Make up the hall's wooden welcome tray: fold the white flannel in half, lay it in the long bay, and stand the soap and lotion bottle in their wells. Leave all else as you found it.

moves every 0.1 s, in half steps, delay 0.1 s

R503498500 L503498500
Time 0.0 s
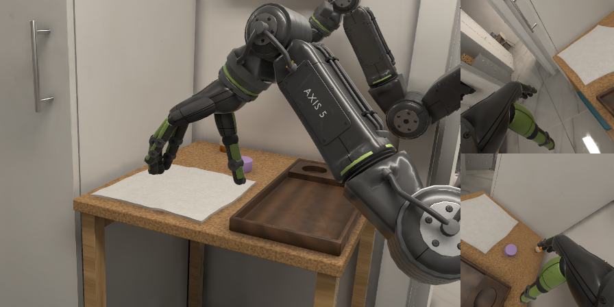C518 R538554541501600500407501538096t515488623i521606624m504606625r487607622l472604602e604565523 L492569419501600499593499463096t515512623i521394624m504394625r487393622l472396602e555564365

B501504499
B503514497
B505528494
B507540492
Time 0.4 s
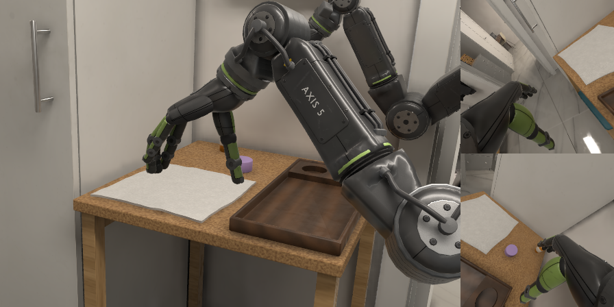C518 R537554540501600499408501538096t515488623i521606624m504606625r487607622l472604602e602565521 L490568418500600499593499462096t515512623i521394624m504394625r487393622l472396602e554564363

B509549490
B510553490
B510551490
B508545491
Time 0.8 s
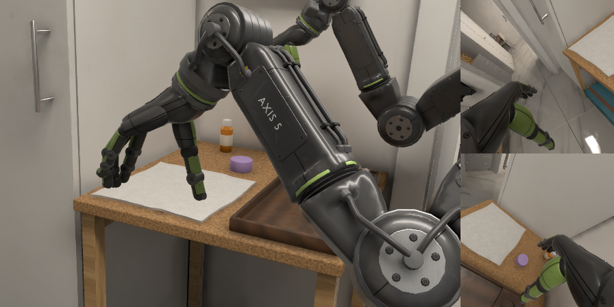C518 R527554522501600500409501541096t515488623i521606624m504606625r487607622l472604602e594565505 L477569402501600499592499460096t515512623i521394624m504394625r487393622l472396602e541564348

B507536492
B504523495
B502510498
hold
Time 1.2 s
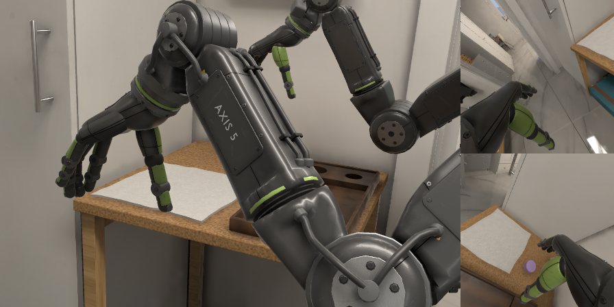C518 R521554513501600500410501543096t515488623i521606624m504606625r487607622l472604602e587565493 L469569394501600500591499458096t515512623i521394624m504394625r487393622l472396602e530564338

hold
hold
hold
hold
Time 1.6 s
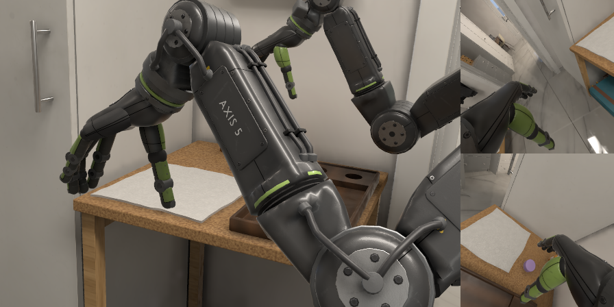C518 R522554515501600500410501543096t515488623i521606624m504606625r487607622l472604602e587565493 L470568395501600499591499458096t515512623i521394624m504394625r487393622l472396602e530564337

hold
hold
hold
R494508503t500505501i500495501m500494500r500494500l500496502e507500510 L503504525t500495501i500505501m500506500r500506500l500504502
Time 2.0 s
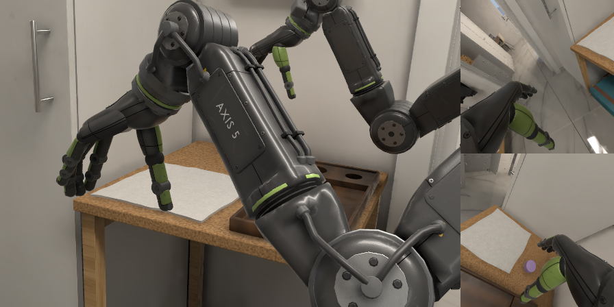C518 R522554514501600500410501543096t515488623i521606624m504606625r487607622l472604602e587565493 L469569394501600499591499458096t515512623i521394624m504394625r487393622l472396602e530564337

R483520506t500512501i500488501m500488500r500488500l500491505e516500518 L501512552t500489501i500512501m500512500r500512500l500509505
R475532511499500501500t500512501i500486501m500488500r500488500l500493504e520502520 L500518576503502500500t500488501i500514501m500512500r500512500
R470536513t500512500i500489500m500488500r500488500l501494503e518502518 L497520591t500487500i500511500m500512500r500512500l501506503
R470540513499502504500t500512500i500489500m500488500r500488500l501490503e511504508 L499522598t500488500i500511500m500512500r500512500l501509503
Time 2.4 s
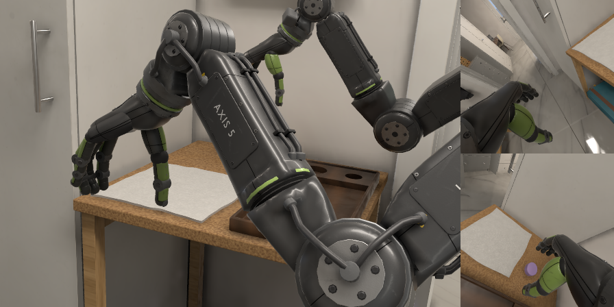C518 R517559515501600499410501543078t515500624i521592626m504594625r488594622l472597606e589565496 L469572407501600500590499457078t515500624i521408626m504406625r488406622l472404607e529565344

R469538511t500512500i500489500m500488500r500488500l500489502 L500522596501502501500t500488500i500511500m500512500r500512500l501510502
R467538510t500504500i500499500m500499500r500495500 L502522595503502503500t500496500i500501500m500501500r500506500l500508501
R467538510500500503500t501518498i500492499m500496499r500495500l500494500 L500522593t501482498i500507499m500504499r500505500l500506500
R467538510t500503500i500496500m500495500 L499524595503502500500t500497500i500504500m500505500l500504500
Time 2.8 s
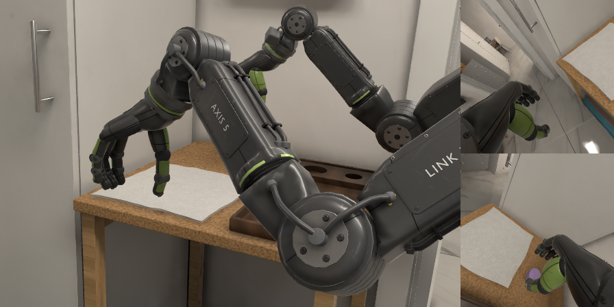C518 R510568518500600499410500544057t515512624i521583626m504584625r488582622l472584609e590566496 L468578428501600501590500456057t515488624i521417626m504416625r488418622l473415609e527565359

R467538510500502503500t500501500m500495500 L500524596504502501500t500499500i500504500m500505500l500503500e490478558
R467536510 L500522596r500501500e490472555
R467538510500500503500m500499500e494494503 L499524595504502501500
R467536510499500504500e499490513 L500526593
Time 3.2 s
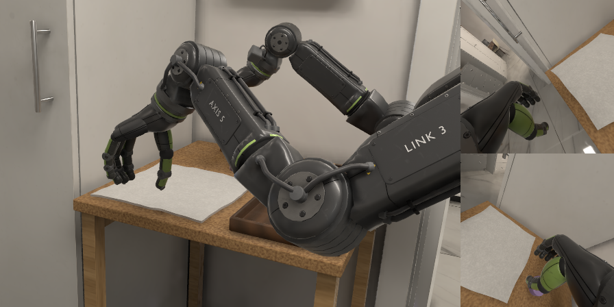C518 R502577521498600498410499544048t515516624i521578626m504579625r488579622l473581609e589566494 L468583449500600503589501455048t515484624i521422625m504421625r488421622l473419609e526561373

R469538511e494490508 L500526593
R469536511 L502526595501502501500e507458578
R469534509500502503500 L500528591504502501500e502444572
R476528504 L499524572e502442561
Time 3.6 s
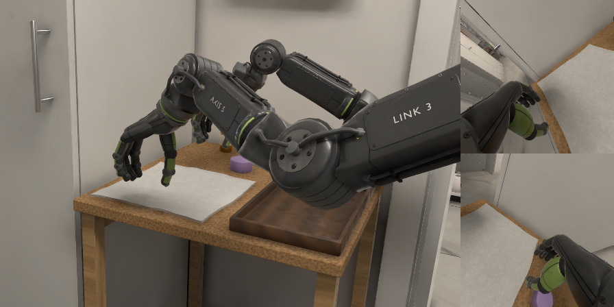C518 R495586524497600497410499544048t515515624i521578626m504578625r488579622l473581609e588564496 L467590470500600503588501453048t515484624i521422625m504421625r488421622l473419609e528554389

R483520503500500503500e492490503 L499516552e504448552
R493508501e496492507 L499508524
hold
R501498496
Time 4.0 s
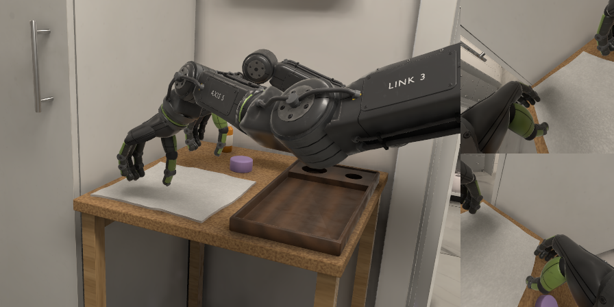C518 R491590525496600497411498545048t515515624i521578626m504578625r488579622l473581609e586562496 L467593480500600505589502454048t515484624i521422625m504421625r488421622l473419609e528544400

hold
L503498497
hold
R500496497 L504496496
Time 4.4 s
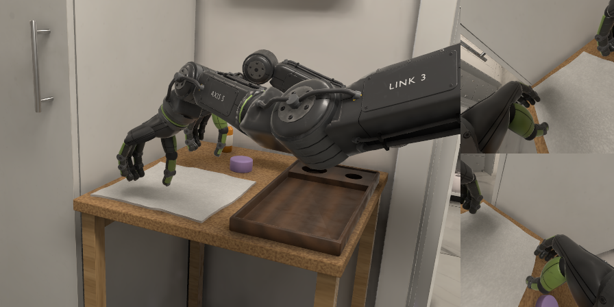C518 R491590525496600497411497545048t515515624i521578626m504578625r488579622l473581609e586562496 L467593480500600505589502454048t515484624i521422625m504421625r488421622l473419609e528544400

R501494496
L503496494
hold
L503496497
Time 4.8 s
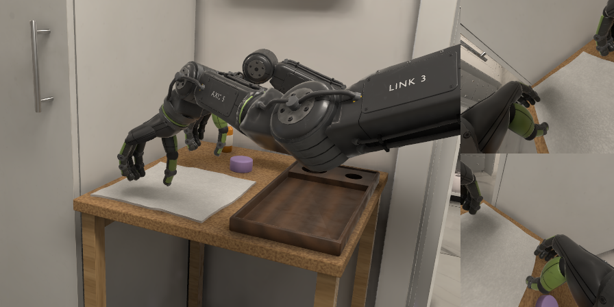C518 R491589524496600497411497545048t515515624i521578626m504578625r488579622l473581609e586562496 L467593479500600505589502454048t515484624i521422625m504421625r488421622l473419609e528545399

hold
R500506497 L501504496
R500526497 L503518492e499502493
R499542496 L504530487e493504487
R497546497e504502504 L501532487e494502489
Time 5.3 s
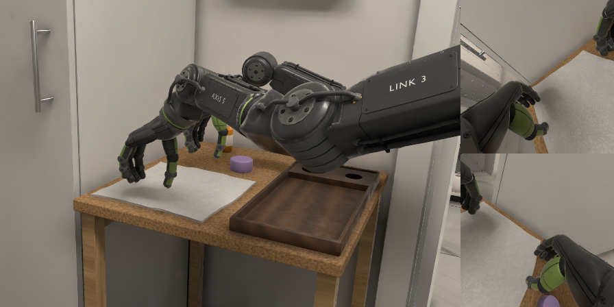C518 R491591524496600497411497545048t515515624i521578626m504578625r488579622l473581609e586563495 L467594479500600505589502454048t515484624i521422625m504421625r488421622l473419609e528545399

R499540499e504496510 L500530489e499500496
R503532500500502500500e503498503 L501528493e501498501
R503522497 L503520494
L501508496
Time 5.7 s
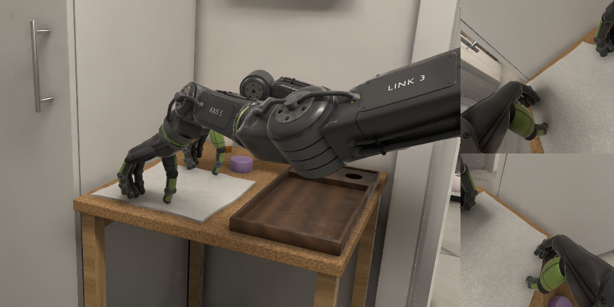C518 R491602524496600497411498545048t515516624i521578626m504578625r488579622l473581609e588563496 L467603477500600505589503454048t515484624i521422625m504421625r488421622l473419609e527546397

hold
Lt499501500m500501500
hold
Rt500505500i500494499m500495500r500495500l500495500 Lt499495500i500505500m500505500r500505500l500505500
Ri500494500
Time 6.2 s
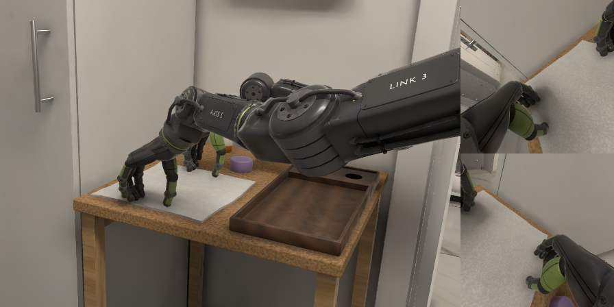C518 R491602524496600497411498545048t515515624i521578626m504578625r488579622l473581609e587563496 L467603477500600505589503454048t515485624i521422625m504421625r488421622l473419609e527546397

Ri500495500m500495500r500495500l500495500 Li500505500m500505500r500505500l500505500
Rt500504500i500496500m500495500r500495500l500495500 L503502497500502500500t500496500i500505500m500504500r500505500l500505500
Rt500504500i500495500r500495500l500495500 Lt500496500i500505500m500504500r500505500l500505500
Rt500504500i500495500m500495500r500495500l500495500 Lt500496500i500506500m500504500r500505500l500505500
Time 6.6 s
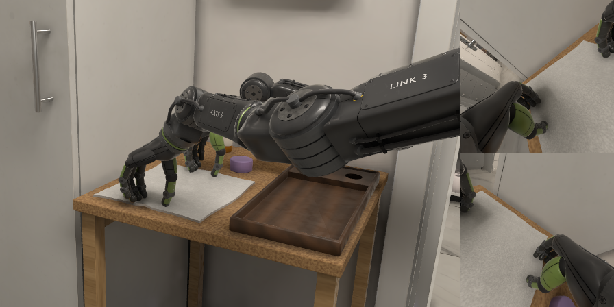C518 R491602524496600497411498545039t515518624i521572625m504572625r488573622l473575609e587563496 L467603477500600505588503453038t515481624i521428626m504427625r488427622l473426609e527546397

Rt500505500i500495500m500496500r500495500l500495500 L501502496t500495500i500506500m500504500r500505500l500505500
Rt500505500i500495500m500496500r500495500l500495500 Lt500495500i500506500m500504500r500505500l500505500
Rt500506500i500495500m500496500r500495500l500495500 Lt500495500i500506500m500504501r500505500l500505500
Rt500506500i500494500m500496500r500495500l500495500 Lt500495500i500506500m500504501r500505500l500505500
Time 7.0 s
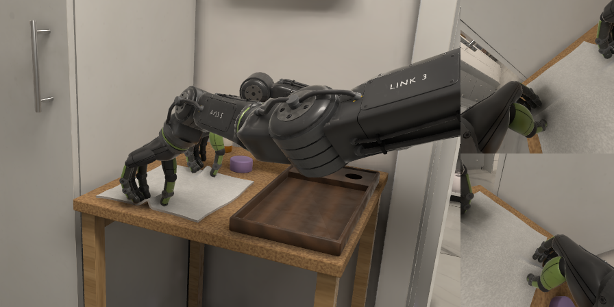C518 R491602524496600497411498545031t515521625i521565626m504567625r488566622l472568609e587563496 L467603477500600505588503453029t515477625i521435626m504432625r488434622l472432609e527546397

Rt500506500i500494500m500496501r500495500l500495500 Lt500494500i500507500m500505500r500505500l500505500
Rt500507500i500494500m500496501r500495500l500495500 Lt500494500i500507500m500506500r500505500l500505500
R503506497t500507500i500494500m500495500r500494500l500495500 Lt500494500i500507500m500505500r500505500l500505500
R503506497t500507500i500493500m500494500r500494500l500495500 Lt500494500i500508499m500505500r500505500l500505500
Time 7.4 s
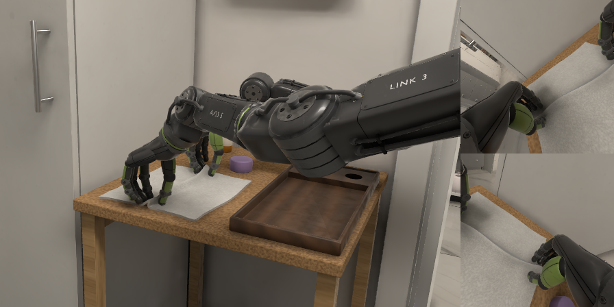C518 R490602524496600497411498545019t515526625i521559626m504562626r488560622l472562609e587563496 L467603477500600505588503453016t515472625i521442626m504438625r488440622l472439609e527546397

Rt500507500i500493500m500495500r500494500l500495500 Lt500493500i500508499m500505500r500505500l500505500
Rt500508499i500492498m500495500r500494500l500495500 Lt500492499i500508498m500505500r500505500l500505500
Rt500509499i500493498m500495500r500494500l501495500 Lt500491499m500506500r500506500l500505500
Rt500504499m500495500r500495500l501495500 Lt500496499i500503499m500506499r500506500l501505500
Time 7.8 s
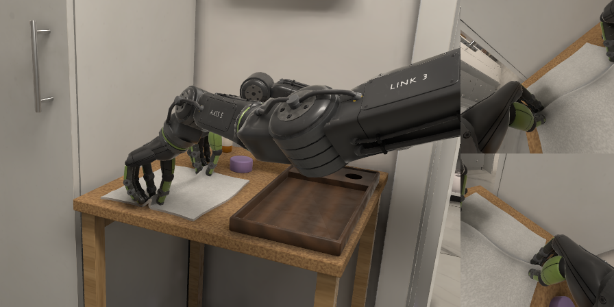C518 R490602524495600497411497545009t515531625i521553627m504556626r488553622l472556609e587563496 L467603477500600506588503453008t515468626i521448626m504443626r488446622l472444609e527546397

Ri500499500m500494500l500495500 Lm500507499r500505500l501504500
Rm500493499l500497500 Lm500507499
Rt500508498i499497499m500498499 Lm500507499
Rt501518495i499493497m500497497 Lt500486497i499506498m500503498l500501500
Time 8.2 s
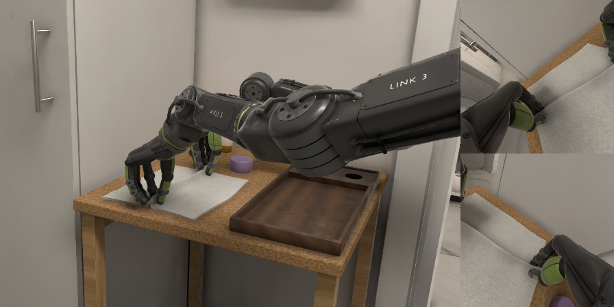C518 R490602524495600497411497545005t515531625i521549625m504551626r487548622l472549609e587563496 L467603477500600506588503453005t515469626i522450626m504448627r487453622l473450609e527546397

Rt502526491i499488495m500495496 Lt501477493i498511496m501505497
Rt503528490i498486494m501493497 Lt502469489i498515494m501507496
Rm501493497
Lt503472489
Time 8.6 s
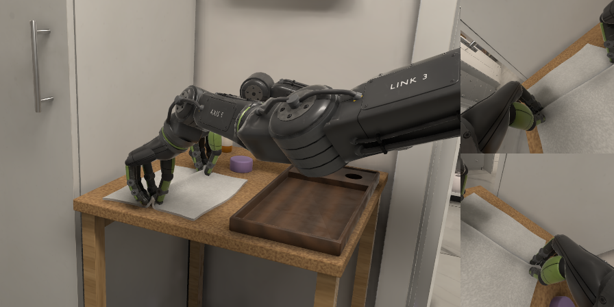C518 R490602524495600497411497545001t515534625i521550625m504552625r488547622l472549609e587563496 L467603477500600506588503453002t515466625i519450625m504448626r488453622l473451609e527546397

Rt503526490
Lm500507496
Ri501485494
R503496500 L500496494
R504474499 L501474493e486488489
R508446497501500501500 L506446492501498501500e475482475
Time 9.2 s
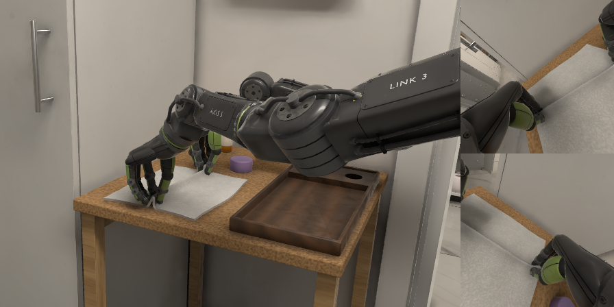C518 R490601524496600497411498545001t514534625i517550625m504552626r488547622l472549609e587563496 L467602478500600505588503453001t514466625i518451625m503449626r488453622l473451609e527546397

R516418493504500504500 L514418489501500504500
R521402490503500506500 L521402484503500506500
R524396487503500506500 L524396482504500507500
R523406489503500506500 L521406484503500506500
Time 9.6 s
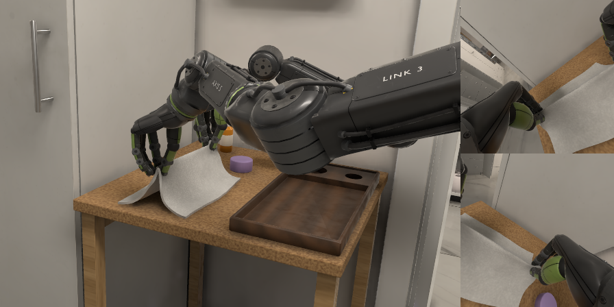C518 R493584523492600498411494545001t514534625i517550625m504552626r488547622l472549609e589563498 L470585476496600507588507454001t514466625i518451625m503449626r488453622l473451609e521543390

R517424491503500506500 L516424487501500504500
R511450494 L510450490
R506474497 L504476493501500501500
hold
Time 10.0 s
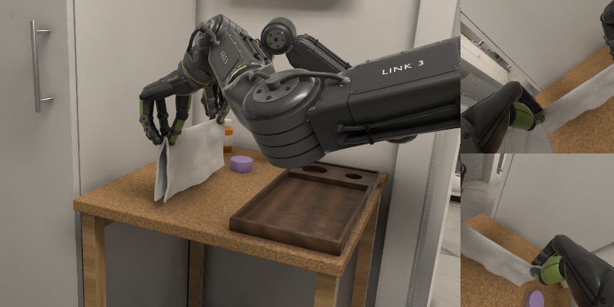C518 R496571521489599500411490545001t514535625i517550625m504552626r488547622l472549609e590561500 L473571474493599509588510454001t514466625i518450625m503449626r488453622l473451609e518540386

L500498497
hold
hold
hold
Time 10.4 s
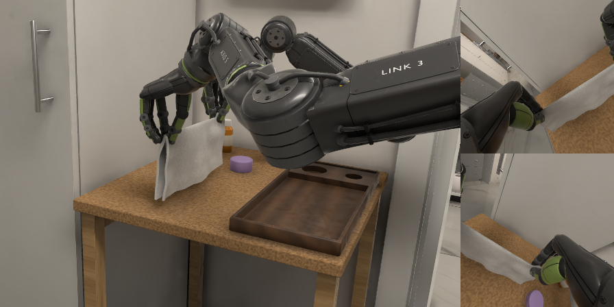C518 R496570521489599500411490545001t514534625i517550625m504552626r488547622l472549609e589561500 L473571474493599509588510454001t514466625i518450625m503449626r488453622l473451609e518540385

hold
hold
hold
hold
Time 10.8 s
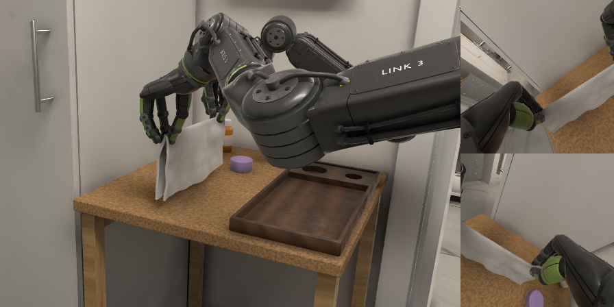C518 R496570521489599500411491545001t514534625i517550625m504552626r488547622l472549609e589561500 L473571474493599509588510454001t514466625i518450625m503449626r488453622l473451609e518540385

hold
hold
hold
hold
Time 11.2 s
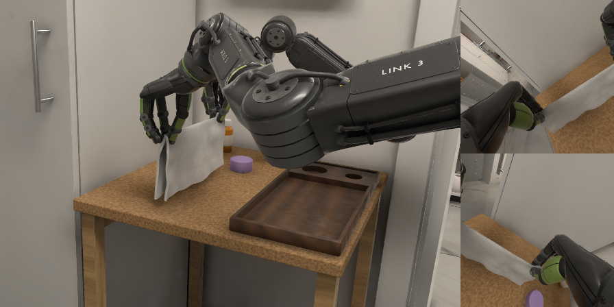C518 R496570521489599500411491545001t514534625i517550625m504552626r488547622l472549609e589561500 L473571474493599509588510454001t514466625i518450625m503449626r488453622l473451609e518540385

hold
hold
hold
hold
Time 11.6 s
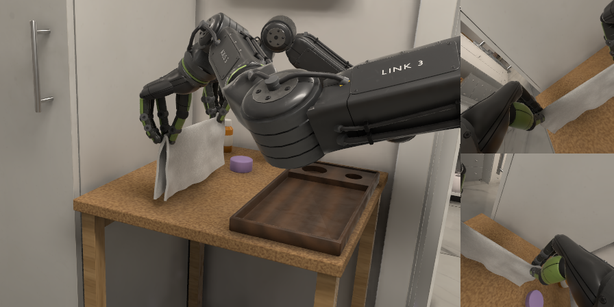C518 R496570521489599500411491545001t514534625i517550625m504552626r488547622l472549609e589561500 L473571474493599509588510454001t514466625i518450625m503449626r488453622l473451609e518540385

hold
hold
hold
hold
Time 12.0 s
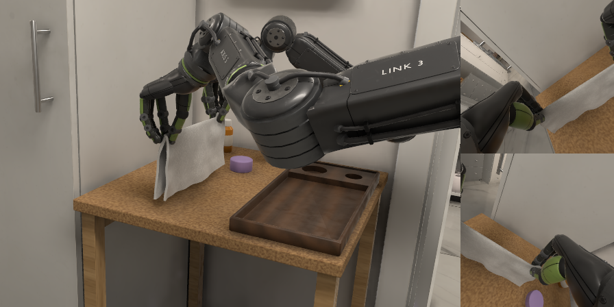C518 R496570521489599500411491545001t514534625i517550625m504552626r488547622l472549609e589561500 L473571474493599509588510454001t514466625i518450625m503449626r488453622l473451609e518540385

hold
hold
hold
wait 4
R525504494501498501500 L524504490e497506489
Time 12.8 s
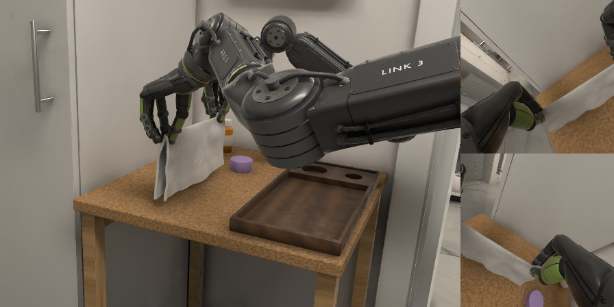C518 R496570521489599500411491545001t514534625i517550625m504552626r488547622l472549609e589561500 L473571474493599509588510454001t514466625i518450625m503449626r488453622l473451609e518540385

R551510489503498503500 L551510480501498501500
R572516484503498503500 L572516473501496504500
R583520481501496504500 L585520469501496504500
R588524480501496504500 L588524466500496503500
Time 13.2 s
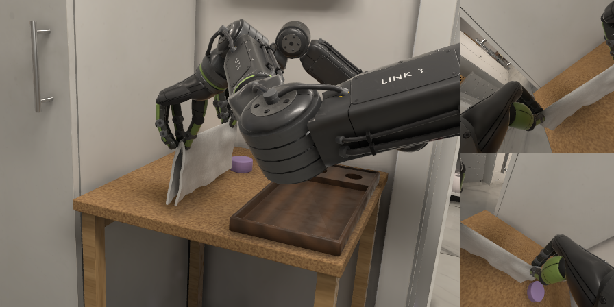C518 R505573519488599501411488544001t514534625i517550625m504552626r488547622l472549609e598567501 L482573472492599510588512455001t514466625i518450625m503449626r488453622l473451609e518544381

R588524480503496503500 L585524466500496503500e511534475
R586520479503496503500 L583522465501496504500e511532475
R586514476503498503500 L582518460501498504500e513532476
R583510470503500503500 L578512459501498504500e513530479
